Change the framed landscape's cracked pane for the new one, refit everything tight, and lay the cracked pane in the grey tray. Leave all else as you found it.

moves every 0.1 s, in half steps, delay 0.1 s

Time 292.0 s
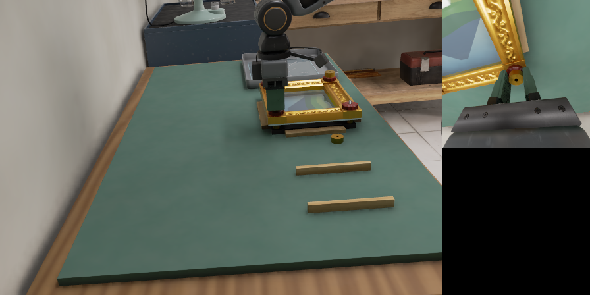C524 R526592501501600500469500405025e606514505

R500498500499618501500
R500498500500616500500
R500498500500618500500
R500498500499620501500
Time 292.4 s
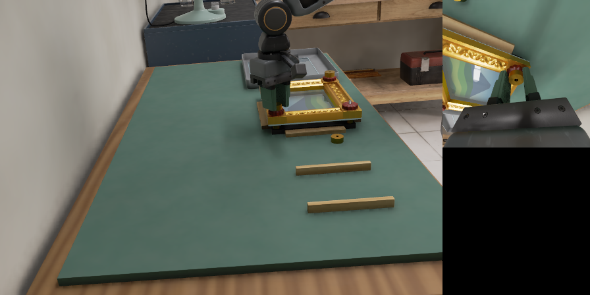C524 R526592501501600500406501465025e606514505

R500498500499618501500
R500498500500618500500
R500498500500618500500
R500498500500616500500
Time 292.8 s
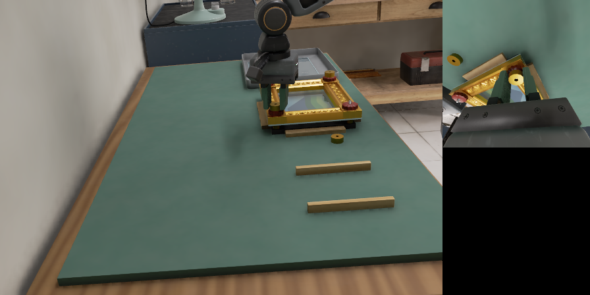C524 R526592501501600500414501551025e606514506

R500498500500620500500
R500498500500610500510
R500498500500568500505
hold
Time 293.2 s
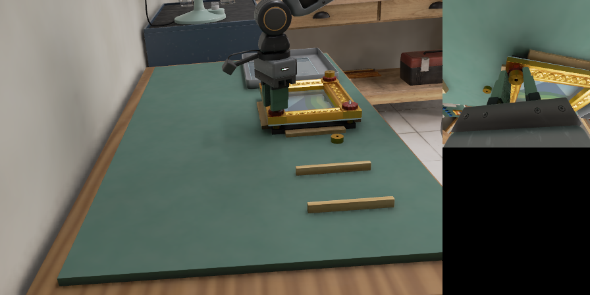C524 R526592501501600500472501596025e606514506

hold
R501498501500500500500
hold
hold
hold
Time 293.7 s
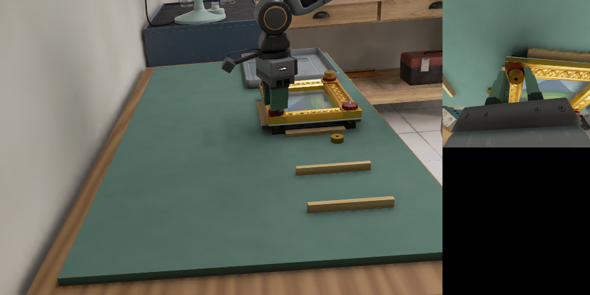C524 R526592501501600500473501596030e606514506

R500502500500450500500
R500502500500400500500
R500500500500382500500
R500500500500382500500
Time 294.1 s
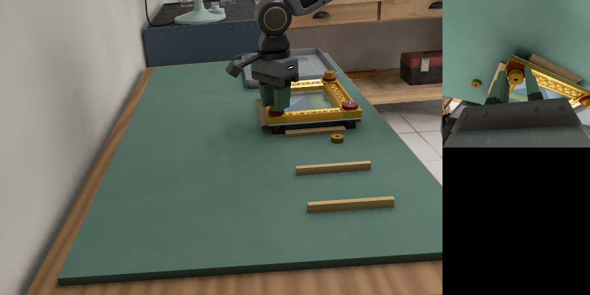C524 R526592501501600500424501564030e606514506

R500500500500382500500
R500500500500382500500
R500500500500382500500
R500500500500382500500
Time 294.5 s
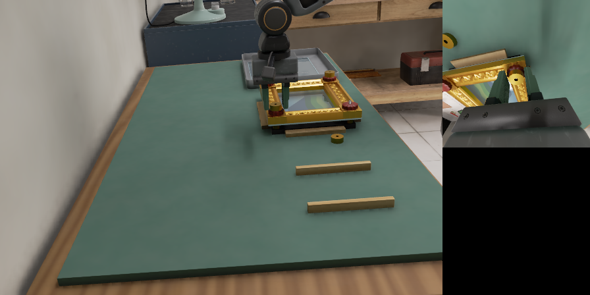C524 R526592501501600500405501469030e606514506

R500500500500382500500
R500500500500384500500
R500500500500384500500
R500500500500382500500
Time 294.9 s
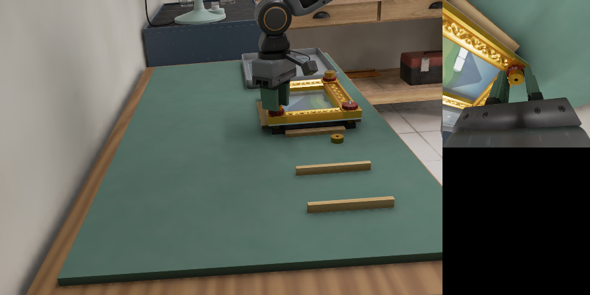C524 R526592501501600500454500411030e606514506

R500500500500380500500
R500500500500392500469
R500500500500432500500
R500500500500476500500
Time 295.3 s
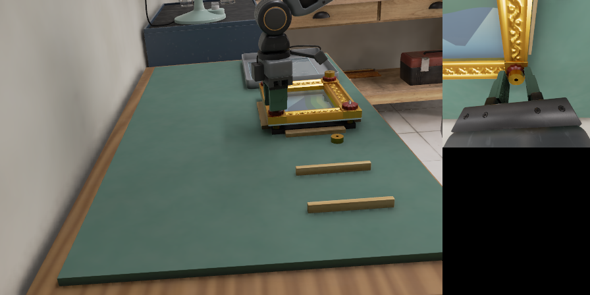C524 R526592501501600499527499404030e606514506

hold
hold
hold
R500500500500508500500
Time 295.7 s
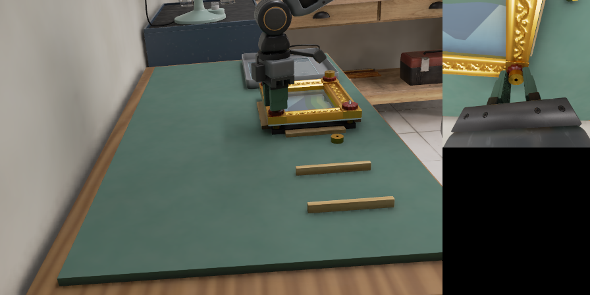C524 R526592501501600499527499404025e606514506

R500500500500550500500
R500500500500594500500
R500500500500612500500
R500500500500614500500
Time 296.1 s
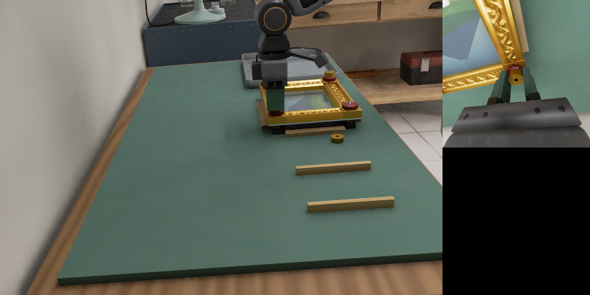C524 R526592501501600500469500405025e606514506

R500500500500614500500
R500500500500616500500
R500500500500616500500
R500500500500618500500
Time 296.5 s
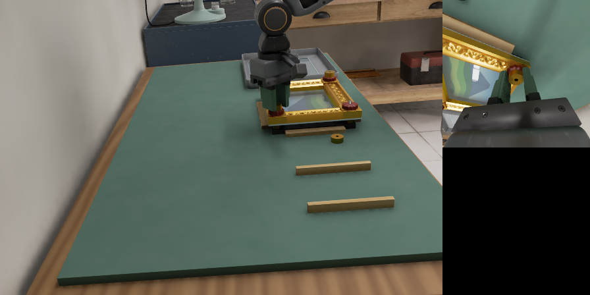C524 R526592501501600500404501474025e606514506

R500500500500616500500
R500500500500616500500
R500500500500616500500
R500500500499610501500
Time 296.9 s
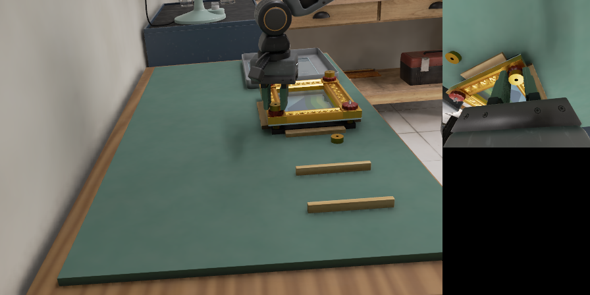C524 R526592501501600500412501548026e606514505

R500500500499570501500
R501500501500526500500
hold
hold
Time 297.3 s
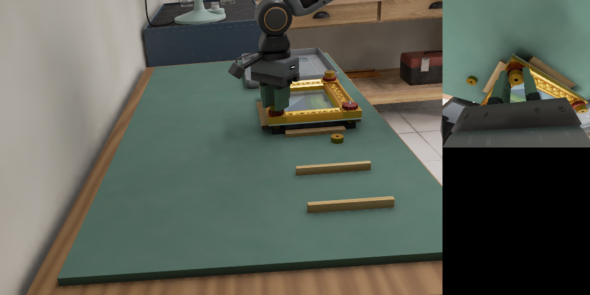C524 R526592501500600500431501572025e606514506

R500500500500500500518
hold
hold
hold
hold
